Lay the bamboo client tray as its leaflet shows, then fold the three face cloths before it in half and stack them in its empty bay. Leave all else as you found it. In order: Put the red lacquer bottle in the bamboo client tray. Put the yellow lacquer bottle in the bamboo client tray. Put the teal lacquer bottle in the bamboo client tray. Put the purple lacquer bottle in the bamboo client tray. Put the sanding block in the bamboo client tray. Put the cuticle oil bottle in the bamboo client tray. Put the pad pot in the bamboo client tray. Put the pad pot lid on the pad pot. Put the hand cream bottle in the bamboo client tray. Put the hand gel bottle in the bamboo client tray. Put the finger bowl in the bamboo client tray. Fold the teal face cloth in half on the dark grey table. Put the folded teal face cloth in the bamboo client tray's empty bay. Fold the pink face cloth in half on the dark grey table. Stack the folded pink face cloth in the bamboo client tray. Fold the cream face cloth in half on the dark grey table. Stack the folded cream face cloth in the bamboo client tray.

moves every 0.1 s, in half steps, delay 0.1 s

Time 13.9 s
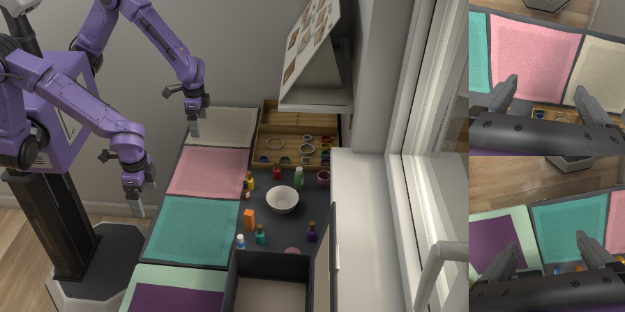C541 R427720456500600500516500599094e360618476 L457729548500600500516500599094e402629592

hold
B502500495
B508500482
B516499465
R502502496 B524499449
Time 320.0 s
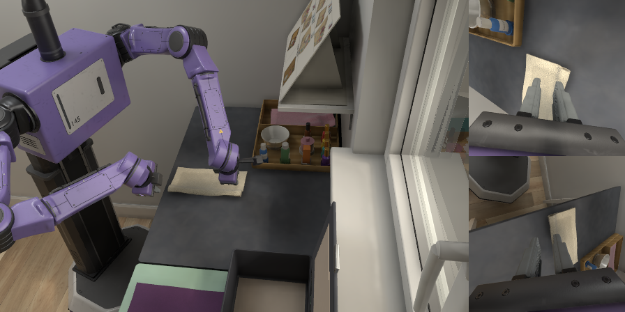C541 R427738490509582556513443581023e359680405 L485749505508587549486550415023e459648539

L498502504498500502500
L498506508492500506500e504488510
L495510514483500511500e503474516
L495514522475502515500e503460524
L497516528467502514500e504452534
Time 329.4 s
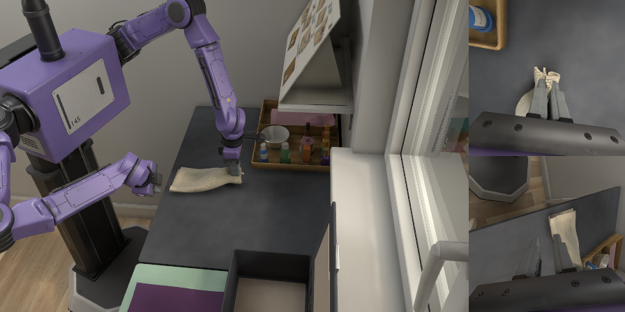C541 R427738490509582556513443581023e359680405 L486755518500600500483500401008e459629555

L496478502
hold
L500498500
hold
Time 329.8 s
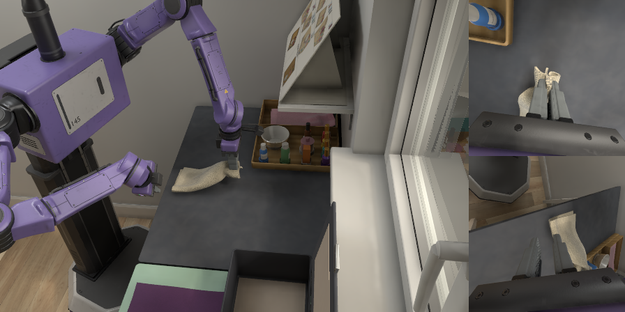C541 R427738490509582556513443581023e359680405 L485749518500600500483500401008e457625557

hold
L500496502
L500482502500498500500
L500464504500496500500
L500438504500494500500
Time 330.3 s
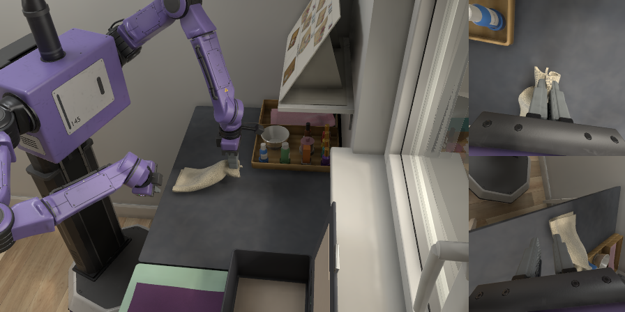C541 R427738490509582556513443581023e359680405 L485748518500600500484500401008e457624557

L500414506500492500500e468446532
L500396508500492500500e460440540
L499390512500490502500e456440546
L503392524500488502500
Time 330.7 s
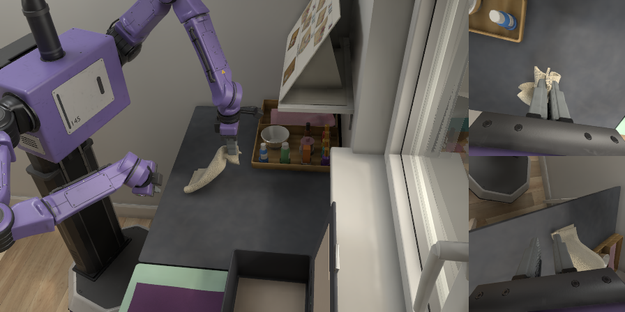C541 R427738490509582556513443581023e359680405 L485732520501600500489500401008e452616563

L510400541500486502500
L519424569500484500500
L525450593500482500500
L531472610500482500500
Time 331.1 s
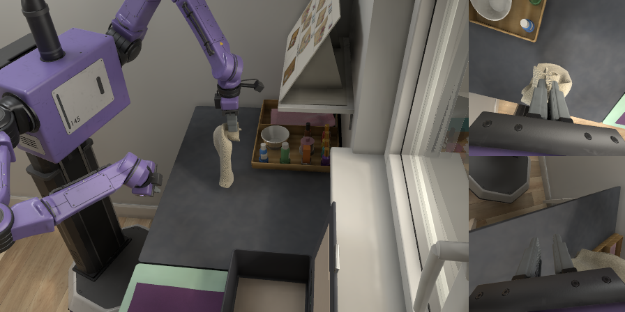C541 R427738490509582557513443581023e359680405 L487716528500600500497500400008e444607574

L532486616502484502500
L528494620502486502500
L524500619502486500500
L522502619500488500500
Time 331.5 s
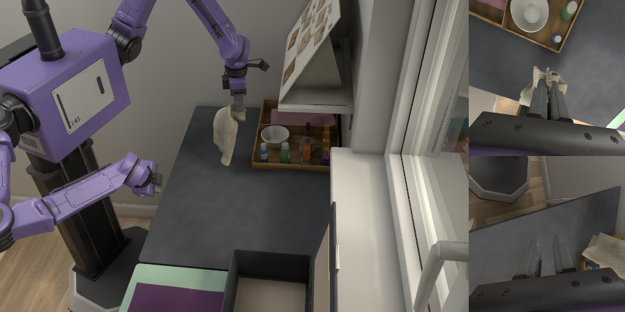C541 R427738490509582556513443581023e359680405 L492713549500600500506500400008e442605588

L520504617502488500500
L518504613502490500500
L517504609e484506545
L517504605502494500500e482504535
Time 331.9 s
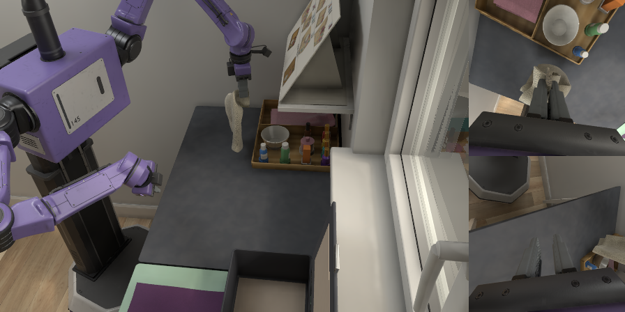C541 R427738490509582556513443581023e359680405 L496713569500600499513499401008e439606600

L517502603502494500500e485498515
L517502601e490494500
L515502599502496498500e494494496
L514502589502496498500e498498500
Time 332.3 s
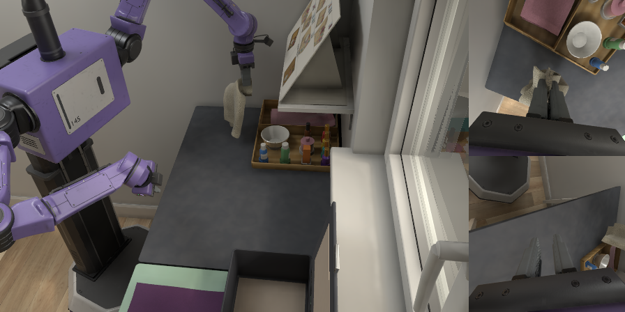C541 R427738490509582556513443581023e359680405 L499714588500600500515500401008e436606605

L512502577500494500500e500502504
L509500559500496500500e502504504
L506502542e502502502
L503500522
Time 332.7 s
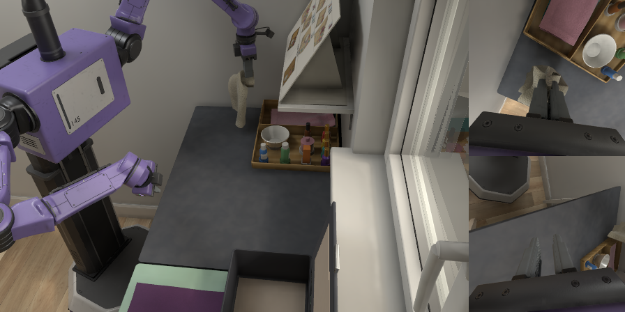C541 R427738490509582556513443581023e359680405 L501714601500600499518499402008e436606606

L502500510502498500500
hold
hold
hold
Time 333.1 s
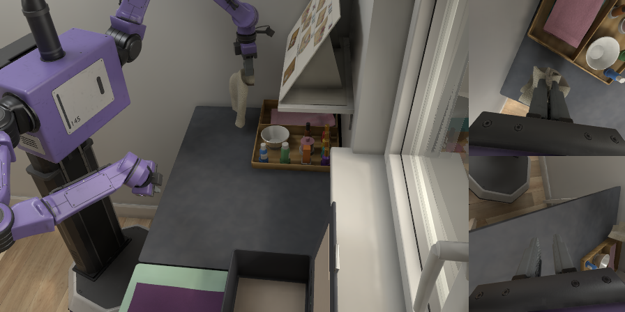C541 R427738490509582556513443581023e359680405 L501714603500600500518500402008e436607606

hold
hold
hold
hold
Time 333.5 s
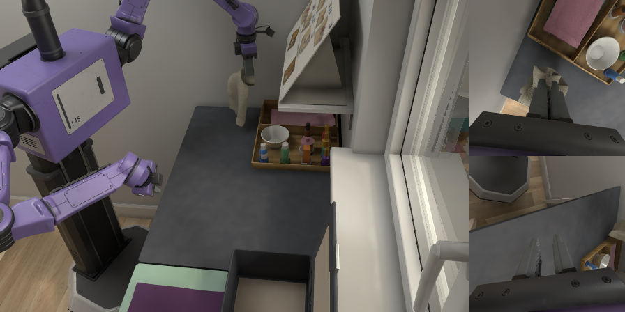C541 R427738490509582556513443581023e359680405 L501714603500600500518500402008e436607605

hold
hold
hold
L500500500500498498500
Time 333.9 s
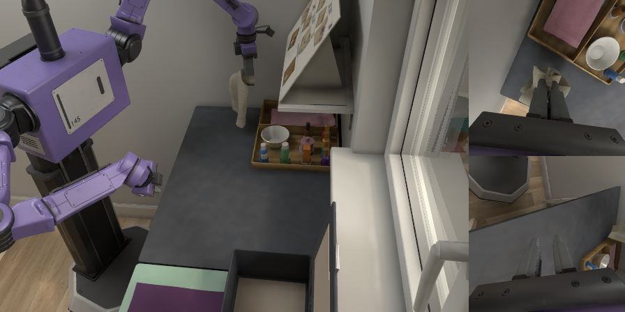C541 R427738490509582556513443581023e359680405 L501714603500600500518500402008e436607605

L504502500500500494500
L510506500501500488500
L516512501503502480500
L522516499503504474500
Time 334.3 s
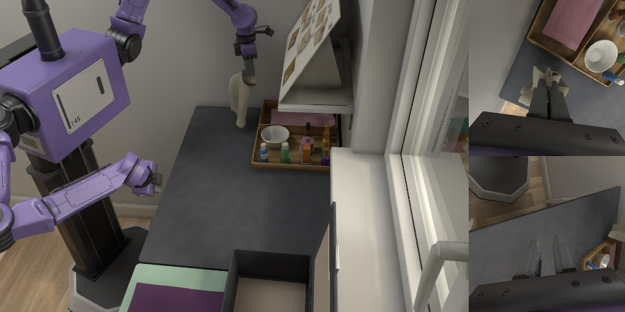C541 R427738490509582556513443581023e359680405 L502715603505600500518500402008e436606606

L526518499503504470500
L526518499504504468500
L526518499504504468500
L526516499506504468500
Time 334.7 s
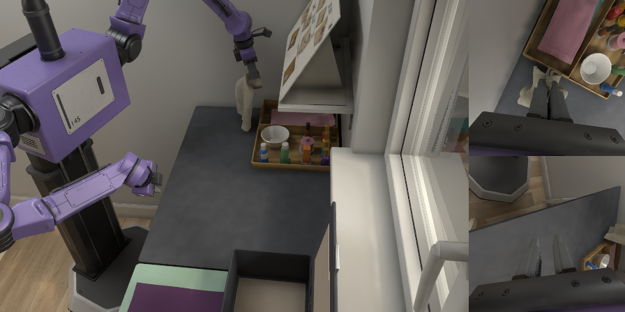C541 R427738490509582556513443581023e359680405 L507719603523597502515499401008e435606604

L528518499506504468500
L528518499504506466500
L530520499504506466500
L534520500504506468500
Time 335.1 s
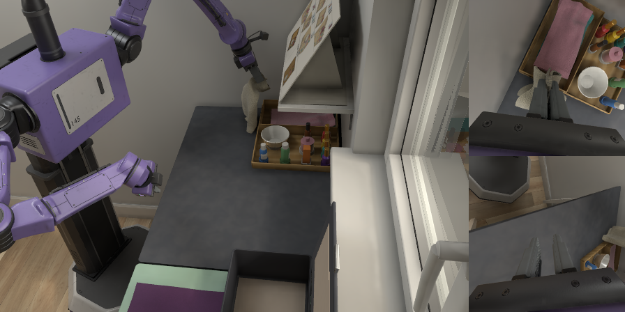C541 R427738490509582556513443581023e359680405 L512722603542591504511499401008e438605599

L536524496504508468500e549520434
L538526494502508468500e558530419
L542532492502510468500e568544411
L548536492499512470500e572562415
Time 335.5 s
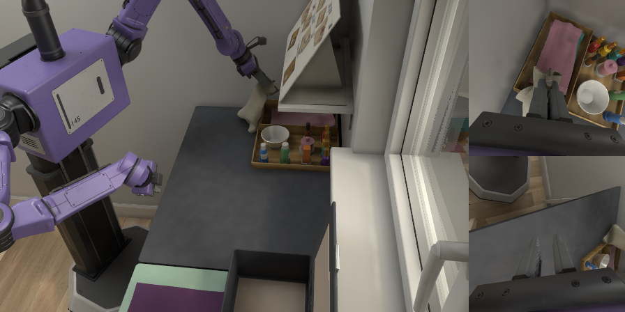C541 R427738490509582556513443581023e359680405 L519727603559581504507500400008e446608588

L556542493499514470500e574578422
L561548491499514470500e572592425
L565550489499514470500e567608431
L567550487499516472500e559616437
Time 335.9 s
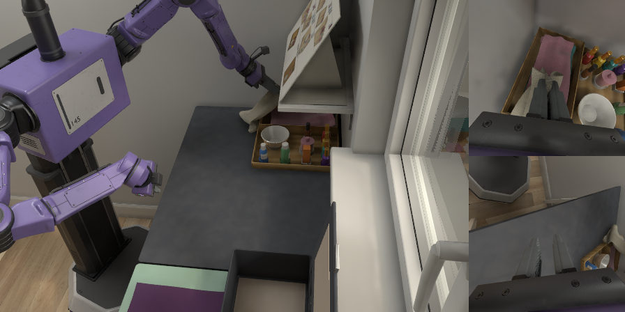C541 R427738490509582556513443581023e359680405 L529734601573569498499499400008e459621574

L571546487501516476500e547614442
L573540486501514482500e536600466
L573532486500510490500e525572489
L569526485498508494500
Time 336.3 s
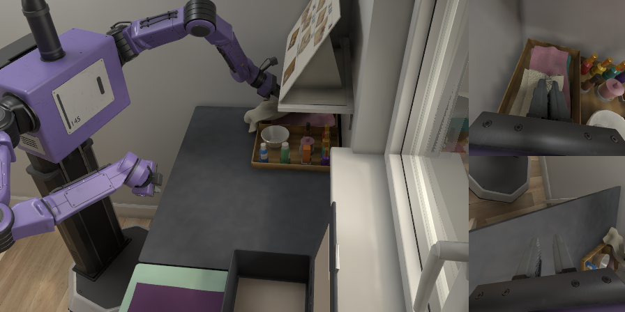C541 R427738490509582556513443581023e359680405 L541743599581559492490500401008e468641564

L559518489500506498500
L544514492
L526506495
L510502498500502498500
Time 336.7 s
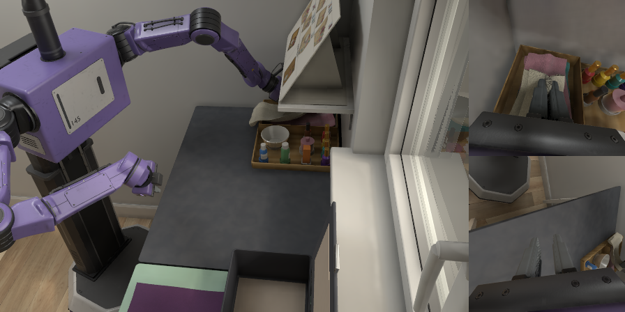C541 R427738490509582556513443581023e359680405 L551747597581558489486500401008e471648565

hold
hold
L500498500500502500500
hold
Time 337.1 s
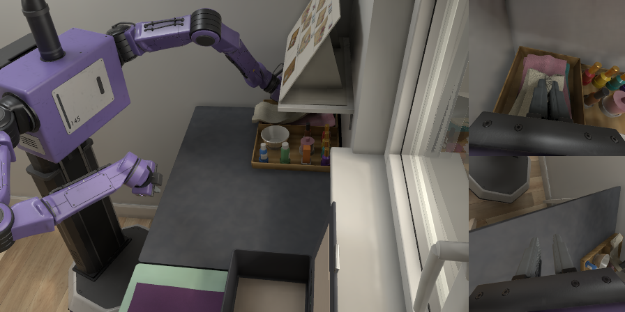C541 R427738490509582556513443581023e359680405 L552747597581557488486500401008e471650565

hold
L500500500
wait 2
L514504497500502502500
L530506491
L549512488502504504500
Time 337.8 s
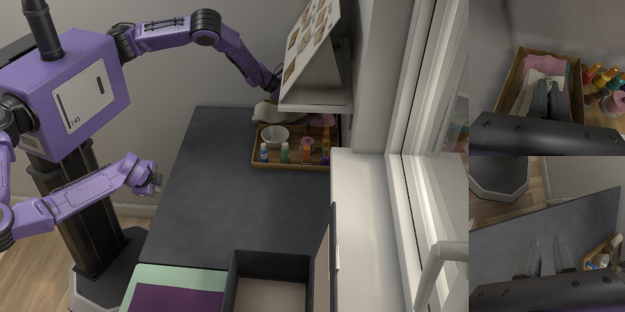C541 R427738490509582556513443581023e359680405 L552747597581558488485500401008e471650566

L557514487502504506500
L557518487502502508500
L555518487502502508500e509528528
L545520488502502508500
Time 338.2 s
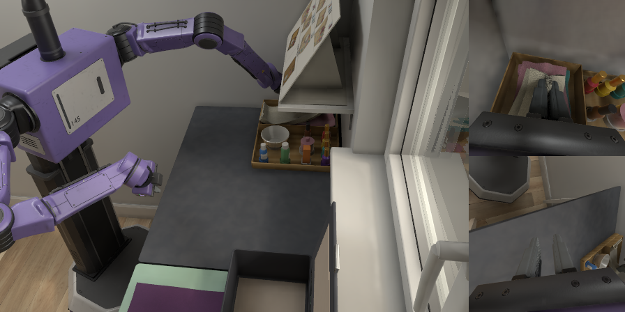C541 R427738490509582556513443581023e359680405 L562749594579560487484500401008e472654569

L539520490502502510500
L532524492501500512500
L530526491501500512500
L526526493501502512500
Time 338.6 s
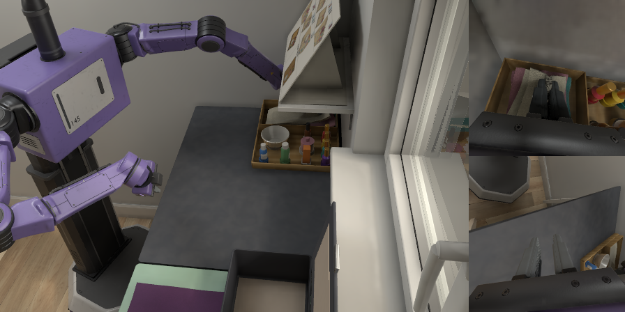C541 R427738490509582556513443581023e359680405 L570754593574566487483500401008e474660573

L520524495504502510500
L514514499502500506500
L506506498
hold
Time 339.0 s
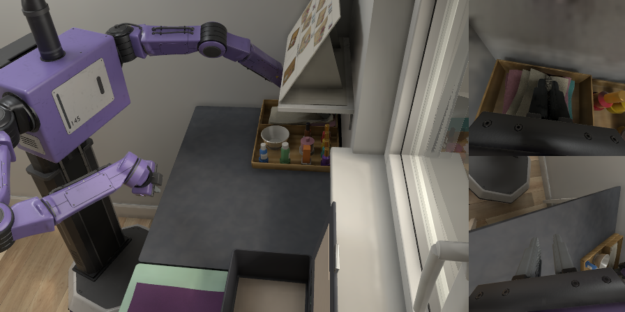C541 R427738490509582556513443581023e359680405 L574758592570570488483500401008e474666576

L500500500500500500500
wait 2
L502504500
L502508500500500502500
L500510502
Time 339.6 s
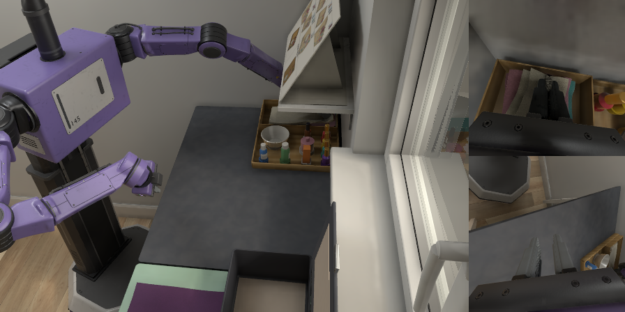C541 R427738490509582556513443581023e359680405 L574758592570571489484500401008e474666576

L500510502502502504500
hold
L500506500
L498504500500500500500
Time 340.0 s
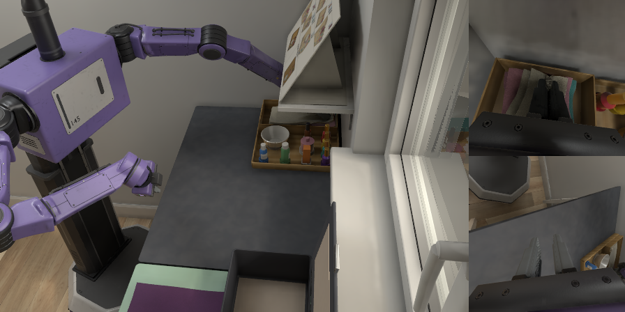C541 R427738490509582556513443581023e359680405 L574759592569572489484500401008e474667576

hold
hold
hold
hold
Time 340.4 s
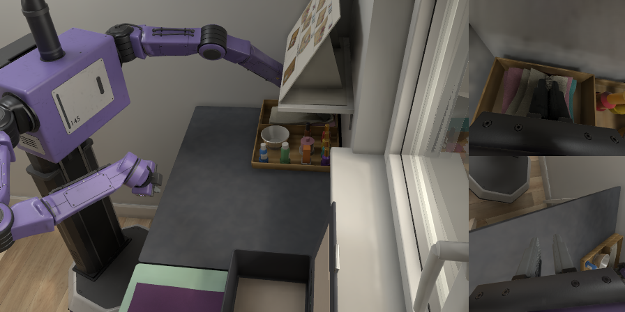C541 R427738490509582556513443581023e359680405 L574759592569572489484500401008e474667576

L500504500500500500540
L500502500500500500540
L500502502500500500540
L500500502500502500523
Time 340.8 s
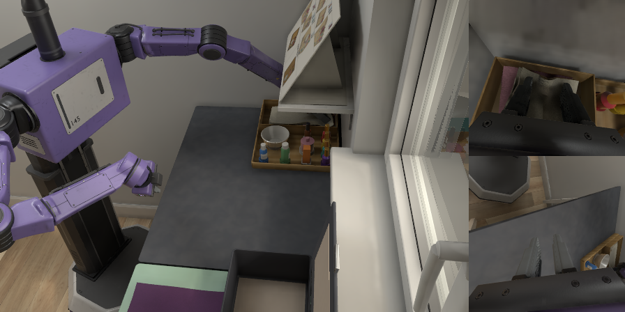C541 R427738490509582556513443581023e359680405 L574759592569572489484500401062e474667576

hold
hold
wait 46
L500498500
L496490502
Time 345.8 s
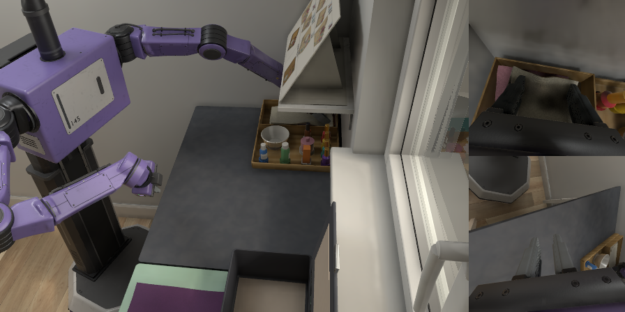C541 R427738490509582556513443581023e359680405 L574759592569572488483500401070e474667576

L490480504500500498500e498464504
L484472503500500496500
L476468503498500494500
L464466504498500492500
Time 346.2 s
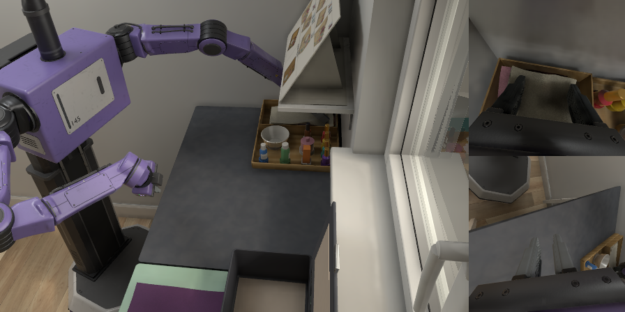C541 R427738490509582556513443581023e359680405 L572756592570571488483500401070e474662577

L454464508498500490500
L452464508499500488500
L455466510499500488500
L464472508498500492500
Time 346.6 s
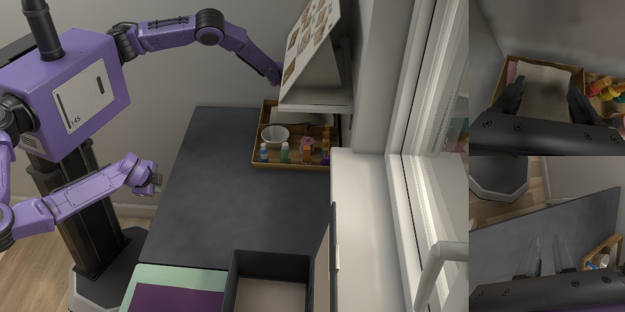C541 R427738490509582556513443581023e359680405 L565750593574567488483500401070e473652574

L474480507498500494500
hold
L496496502
hold
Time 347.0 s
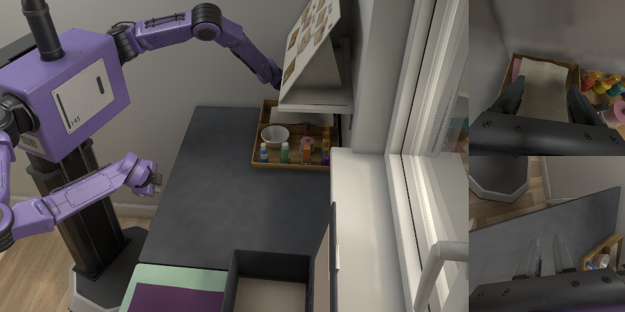C541 R427738490509582556513443581023e359680405 L559746594577563487483500401070e472648571

hold
R500500500500500500540 L480498503500500498524
R500500500500500500540 L460496506
R498500500500500500540 L439494509498500496500e491476488
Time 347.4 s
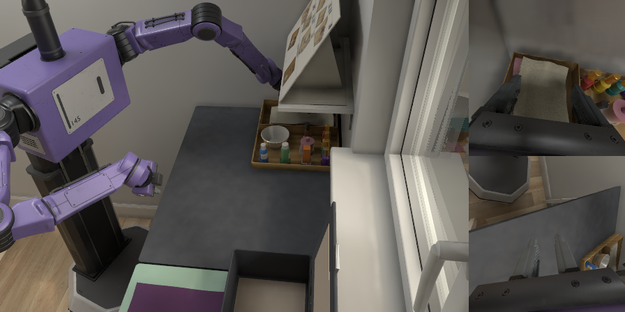C541 R427738490509582556513443581044e359680405 L558746595577563487483500401094e471647571

R498500500500500500535 L429492509498500494500e491474490
L421490510
L418486506500500502500
L408480499502500510500
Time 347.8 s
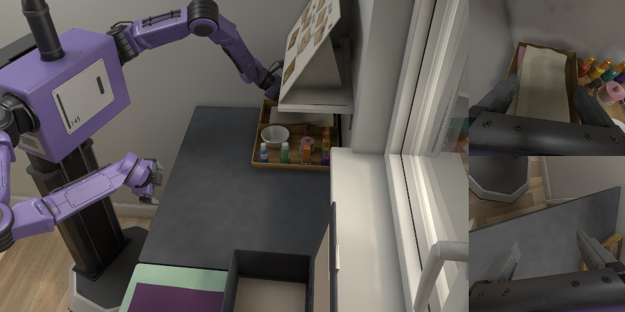C541 R427738490509582556513443581094e359680405 L545744597579560487483500401094e470643568

L398472493503500516500
L388468489503500520500e459426478
L385464484503500524500e451420480
L385464484505500526500e443420481
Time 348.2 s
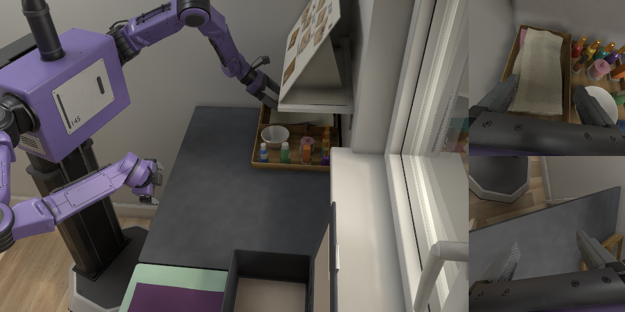C541 R427738490509582556513443581094e359680405 L526739595573568488484500401094e464633564

L391466485505500526500
L403470487503500524500
L416474490503500520500
L436480493501502514500
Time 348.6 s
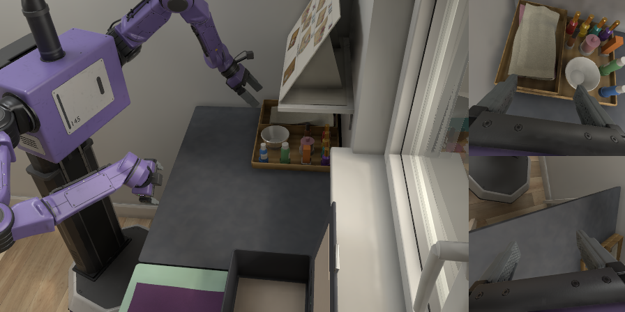C541 R427738490509582556513443581094e359680405 L507733593562578490484500401094e454619560

L456486494502502510500
L476494497
L490498498500500504500
hold
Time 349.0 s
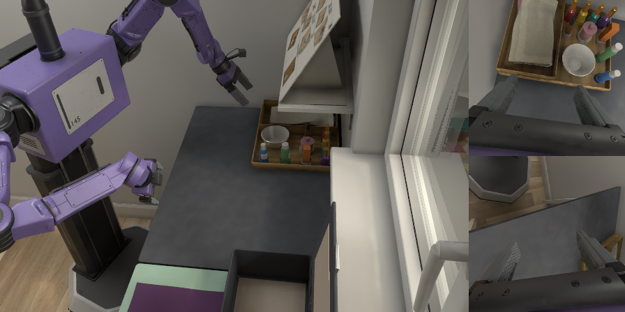C541 R427738490509582556513443581094e359680405 L499731592557581490483500401094e448614559

hold
hold
hold
hold
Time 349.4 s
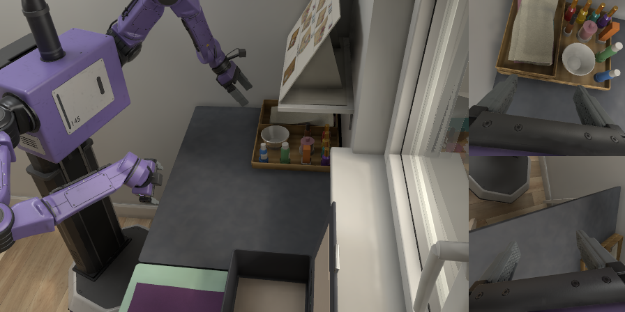C541 R427738490509582556513443581094e359680405 L499731592557582490484500401094e448614559

hold
hold
hold
hold
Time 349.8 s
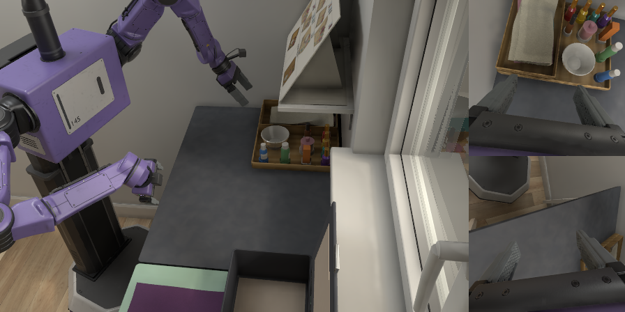C541 R427738490509582556513443581094e359680405 L499731592557582490483500401094e448614559

done
